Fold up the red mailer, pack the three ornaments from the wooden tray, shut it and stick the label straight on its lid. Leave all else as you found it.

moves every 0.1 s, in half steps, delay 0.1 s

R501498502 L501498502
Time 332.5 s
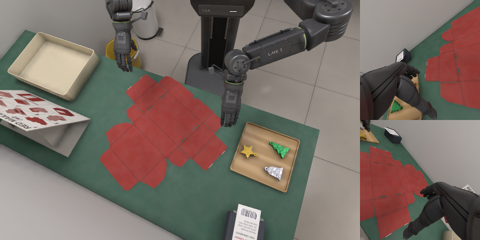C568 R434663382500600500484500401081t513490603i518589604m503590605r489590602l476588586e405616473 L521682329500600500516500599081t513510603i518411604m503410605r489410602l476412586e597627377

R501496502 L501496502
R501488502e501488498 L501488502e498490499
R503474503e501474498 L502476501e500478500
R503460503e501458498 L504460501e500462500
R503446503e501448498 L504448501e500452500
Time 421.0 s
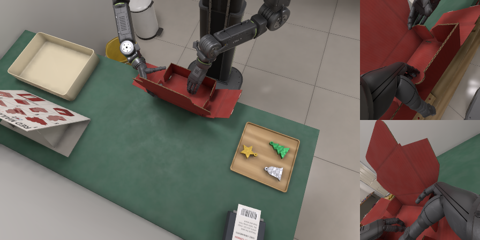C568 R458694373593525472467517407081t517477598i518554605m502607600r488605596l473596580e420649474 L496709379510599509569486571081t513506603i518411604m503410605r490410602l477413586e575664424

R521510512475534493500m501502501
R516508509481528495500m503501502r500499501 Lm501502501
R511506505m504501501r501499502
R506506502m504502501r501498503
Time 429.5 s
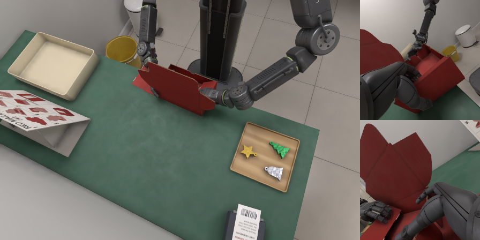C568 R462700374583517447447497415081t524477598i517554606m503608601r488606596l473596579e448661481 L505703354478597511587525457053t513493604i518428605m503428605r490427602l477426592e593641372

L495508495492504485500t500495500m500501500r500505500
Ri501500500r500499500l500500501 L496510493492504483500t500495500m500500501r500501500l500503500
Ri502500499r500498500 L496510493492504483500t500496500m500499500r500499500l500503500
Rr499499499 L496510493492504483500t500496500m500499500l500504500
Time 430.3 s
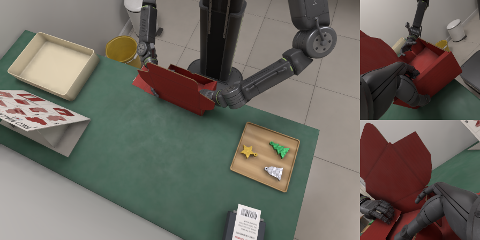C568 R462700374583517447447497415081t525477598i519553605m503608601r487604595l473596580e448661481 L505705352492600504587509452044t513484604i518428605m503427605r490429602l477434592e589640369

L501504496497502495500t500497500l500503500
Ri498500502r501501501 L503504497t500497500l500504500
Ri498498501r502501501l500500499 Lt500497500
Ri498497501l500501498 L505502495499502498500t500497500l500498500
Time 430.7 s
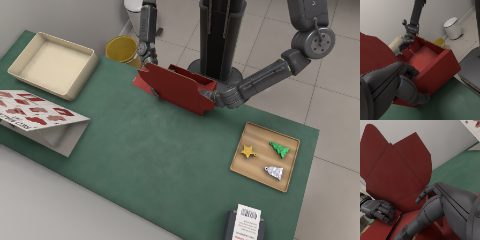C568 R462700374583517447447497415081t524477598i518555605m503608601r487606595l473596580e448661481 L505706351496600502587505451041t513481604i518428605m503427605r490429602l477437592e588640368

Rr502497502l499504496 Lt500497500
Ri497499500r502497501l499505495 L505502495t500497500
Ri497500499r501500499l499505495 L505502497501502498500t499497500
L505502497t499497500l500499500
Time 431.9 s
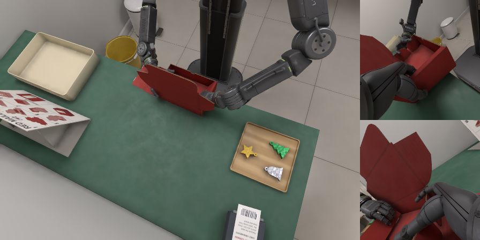C568 R462700374583517447447497415081t525477598i521557605m503609600r488606595l473596580e448661481 L507706350499600501585502448032t513471605i518426605m503427605r490429602l477433592e588639367

Ri497495499r500499500 L505502497499502498500t500497500l500499500
Ri498493497r501500500l501497503 L505502497t500497500
Ri498494497r502500500l501499502 L505502497499502498500t500497500m500500501l499498500
Ri498496497r502499500 Lt500497500
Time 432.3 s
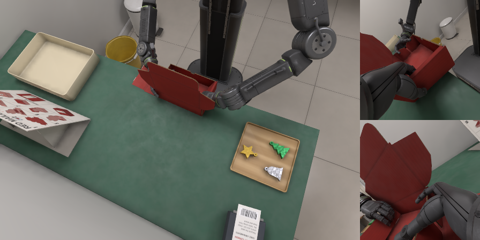C568 R462700374583517447447497415081t524477598i518553605m503608601r487605595l473595580e448661481 L508706350499600500585501447029t513468605i518426605m503427605r490429602l477432592e588639367

Ri497500499l501500500 L503500497t500496500
Ri497505501l500501499 Lt500497499i499504501m500501500l500499500
Lt502484492i499512500m500506499r500503500
Lt505470481i499522498m500511498r500505500l500501500
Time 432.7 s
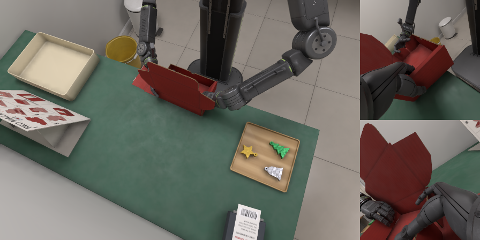C568 R462700374583517447447497415081t524477598i517551603m503608601r489605595l473595581e448661481 L508706349500600500585500447025t513464604i518426605m503426606r490429602l477430592e588639367

Lt507465471i500528494m500514497r500507499
Lt506470475r500507499
Lt505471478i499521494m500508499r500507499l500501500
Lr500506500l500501500
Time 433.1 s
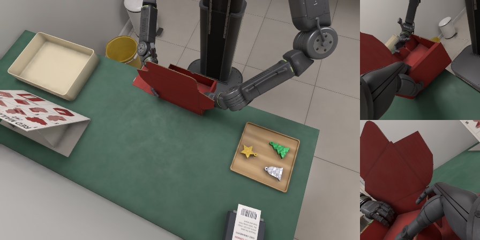C568 R462700374583517447447497415081t523477598i517553604m503608601r489605595l473596580e448661481 L509707349500600500585500447003t514453599i518437605m503437604r490436601l477431592e588639367

R498506499504498493500
R497494495514498487500e461490499 Lt505471477i500522494m501507498l500501500
R492482492524498482500 Lt505471476r500501500l500501500
R489474489529500479500i502502501r498500501l500499501
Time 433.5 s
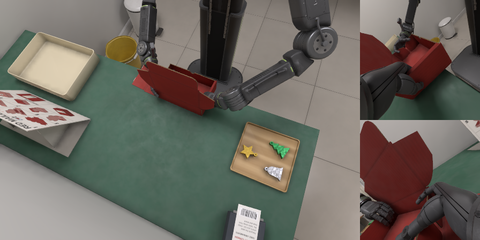C568 R462699374583517447447499415081t520477598i516553604m503608601r489605595l473596580e447660482 L509707349500600500585500447003t514453600i517437605m503437604r489438602l477432592e588639367

R476472497524500480500i504503502r497499502l500499500
R459476513i505502502r497498503l500501499 Lt504473478i499523493m500508497r500503499l500501500
R452484524i501500501r500499501l500502498 Lt504470478i499525492m500510497r501507498
R463492521503500497500i499499499l500502498
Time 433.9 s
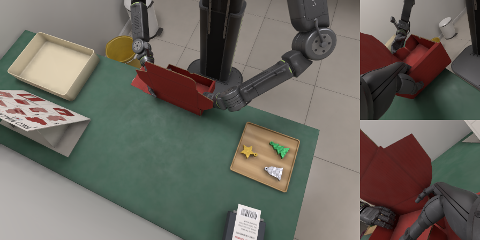C568 R458696373585516449447516417081t517477598i519556606m503608601r486605596l473595581e434656483 L508707349500600500585500447003t514452600i518436605m504436604r489437602l477433592e588639367

Ri498498499r502501499l500500499
Rr501501499
R498500501
hold
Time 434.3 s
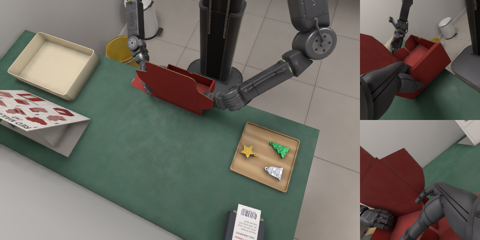C568 R454695376585515450447518417081t517477598i518554605m503608601r488605596l473594581e432654484 L508706349500600500585500447003t514452601i517436605m504436604r490438602l477433592e588639367

R494498507l499502499
R472496517
R449492534
R430488551
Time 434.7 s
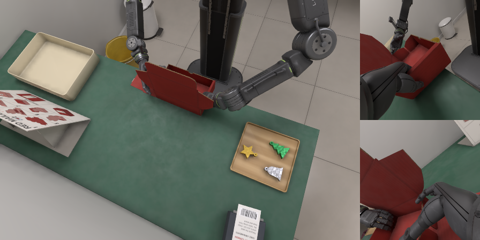C568 R452695376585515450447518417081t517477598i518554605m503608601r488605596l473595581e432653485 L508707349500600500585500447003t514452601i517436605m504436604r490438602l477433592e588639367

R423486568499498502500
R425480577499496504500
R436476573500492508500e466454547 Lt503471478m500511497l500501500
R460474553503484518500
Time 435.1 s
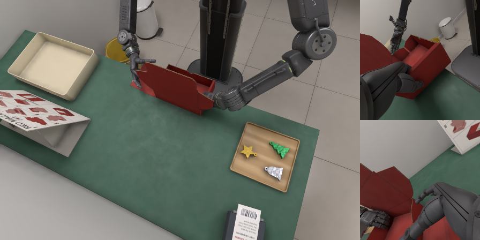C568 R441693385585516450448517416081t517477598i518554605m503608601r488605596l472595580e428649492 L508707349500600500585500447003t514452601i517436605m504436604r490438602l477433592e588639367

R484476529505476526500
R497476510507470533500
R504476501507468535500 Lm501511496l500502500
R506474500508468538500
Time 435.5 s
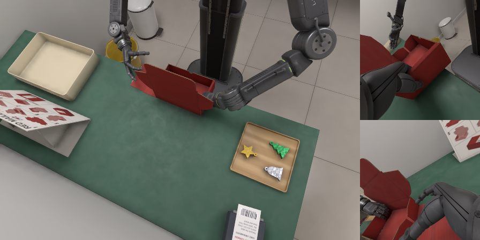C568 R436689392587528460455514412081t517477598i518554605m503608601r488605596l472595580e420641495 L508707349500600500585500447003t514452601i517436605m503437604r490438602l477434592e588639367

R508474500508468538500
R510474501508466538500
R508474500508466538500 Lt503472478l500502500
R508476500508466538500
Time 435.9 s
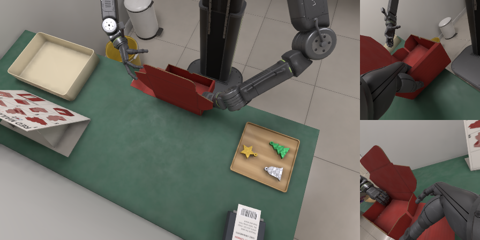C568 R437686392585547477469510405081t517477598i518554605m503608601r488605596l472595580e409632491 L508707349500600500585500447003t514452601i517436605m504437604r490438602l477436592e588639367

R508476500508468538500
R510476501508468538500
R510474501508468538500 Lt503472479l500502500
R510474501508468538500
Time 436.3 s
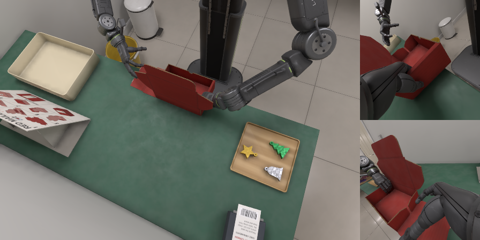C568 R438683393577564494484510402081t517477598i518554605m503608601r488605596l472595580e401623485 L508707349500600500585500447003t514452601i517436605m504437604r490438602l477437592e588639367

R512476501508468540500
R519478499505474541500
R526482495501480542500
R538484492496486545500 Lt502473480l500500499
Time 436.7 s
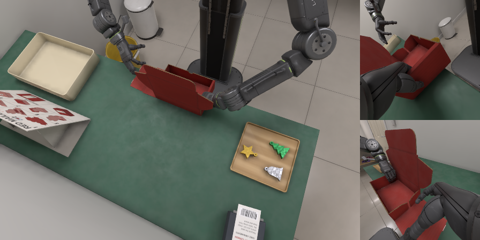C568 R440680393561578509499513401081t517477598i518554605m503608601r488605596l472595580e397619481 L508707349500600500585500447003t514452601i517436605m504437604r490438602l477439592e588639367

R545486488491490547500
R550488485487494548500 Ll500499500
R552488483486496550500
R552488483484498550500
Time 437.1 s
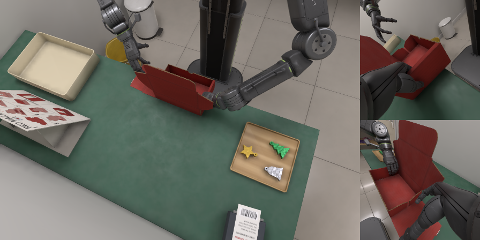C568 R445679392539591511503510401081t517477598i518554605m503608601r488605596l472595580e398622478 L508707349500600500585500447003t514452601i517436605m504437604r490438602l477438591e588639367

R554488484484498550500e534566462
R554488486484498550500 Ll500502500
R547488486488498544500
R534490491491498531500
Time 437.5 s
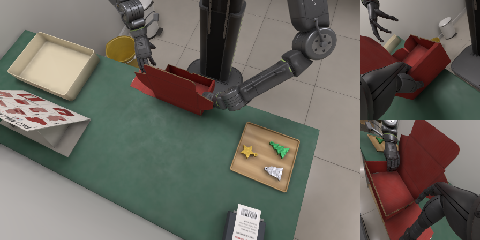C568 R453678389514599504503504400081t517477598i518554605m503608601r488605596l472595580e403632473 L508707349500600500585500447003t514452601i517436605m504437604r490438602l477438592e588639367

R518494495 Lm500511496r500507498l500499500
hold
hold
hold
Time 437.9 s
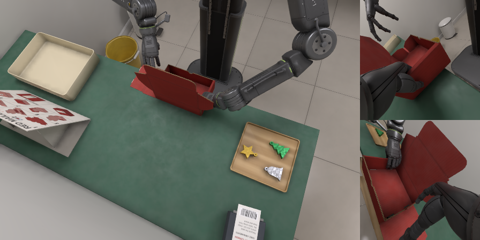C568 R457677387500600500503500400081t517477598i518554605m503608601r488605596l472595580e407638468 L508707349500600500585500447003t514452601i517436605m503437604r490438602l477438592e588639367

Ll500501500
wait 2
R501498504
R500498506
hold
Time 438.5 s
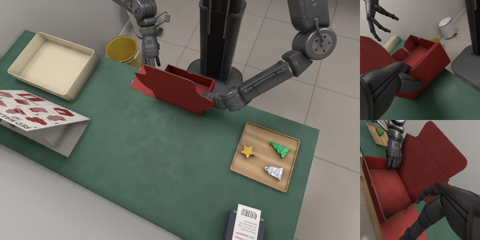C568 R457677387500600500504500400081t517477598i518554605m503608601r488605596l472595580e407638468 L508707349500600500585500447003t514452601i517436605m503437604r489439602l477439592e588639367

hold
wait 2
Rt506504502i500505501
Rt527522504i501519501m500504498r500502499
Rt548552495i503547492m500509495r499506495l499502498
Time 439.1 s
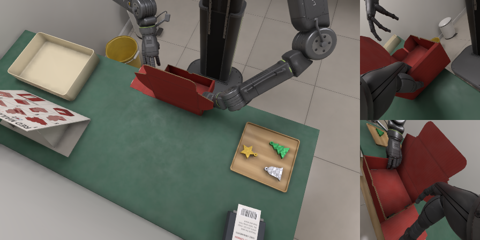C568 R456676388500600500504500400081t518478598i518555606m503608601r488605596l472595580e407637469 L508707349500600500585500447003t514452601i517436605m503437604r489439602l477439592e588639367

Rt543578477i504557478m500515490r498511491l497504496
Rt510586463i503545476m500513491r498510492l495506493
Rt485565468m500512490r498510491l496504495
Rt482533483i500505495m500506494l497503496
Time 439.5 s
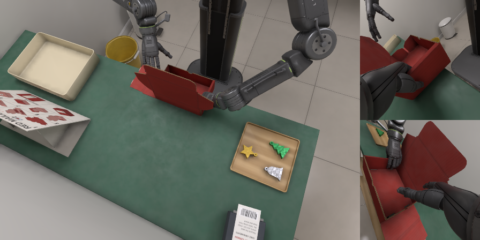C568 R456676388500600500504500400053t570551581i522612590m503622592r486615588l470599577e407637469 L508707349500600500585500447003t514452601i517436605m503437604r489439602l477439592e588639367

Rt489510496i499496504m500501499l498502497
Rt495494506i494477518m500477515r500492507l499500500
Rt491482511i492451523m500438516r502458518l501483512
Rt483470509i494434516m501416486r505423501l509447510
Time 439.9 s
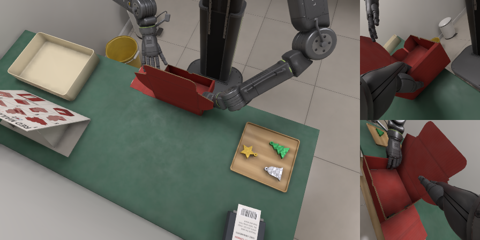C568 R456676388500600500504500400022t551583566i520613590m503623592r485619584l467602572e407637469 L508707349500600500585500447003t514452601i517436605m503437604r489439602l477439592e588639367

Rt474463499i498448505m502434461r506426468l514434485
Rt476470493i500473498m502470461r504456458l511451466
Rt485481496i500495499m501494481l508481470
Rt492491497i500497499m500499494l503498486
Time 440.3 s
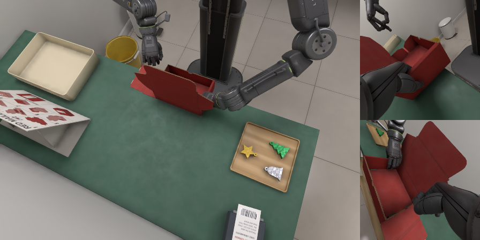C568 R456676388500600500504500400000t527547571i515544606m505537568r491535567l478535565e407637469 L508707349500600500585500447003t514452601i517436605m503437604r489439602l477439592e588639367

Rt497498498i500497499r500500495l501500495
R527500493492502500500t499499499i500497499m500500499 Lm501512495r501507498
R567502481479506500500t499499499i500499500
R604504471468510502500
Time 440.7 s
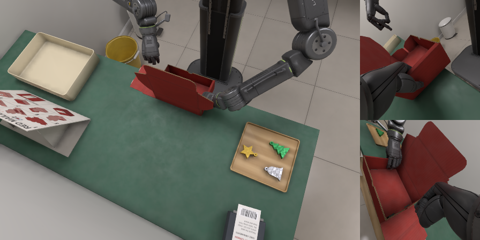C568 R457676387500600500504500400000t519538569i514541605m505537562r491534556l481533551e407638469 L508707349500600500585500447003t514452601i517436605m503437604r489439601l477439592e588639367

R626506465463512500500
R635506461460512501500t499500499
R638508460458512501500e626582479
R634514459456512502500e628568482
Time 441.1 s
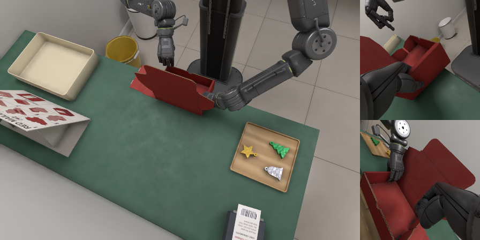C568 R474678381499598483498483402000t518537568i515541605m505537562r491534556l481533550e422652465 L508707349500600500585500447003t514452601i517436605m504437604r490439601l477439592e588639367

R631522456453512504500e628556486
R627530453451514503500e628546488
R624534451451514503500e625534483
R607538453460510503500
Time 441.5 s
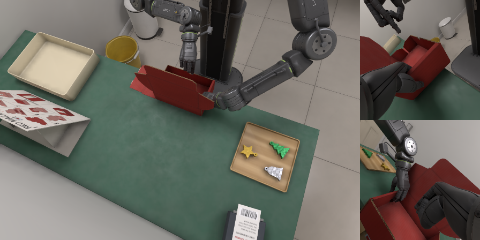C568 R494681373495592460492460409000t518537567i514541605m505537562r491534556l481533550e442662462 L508707349500600500585500447003t514452601i517436605m504437604r490439601l477439592e588639367

R579542456
R549536466
R522524479
R508512492
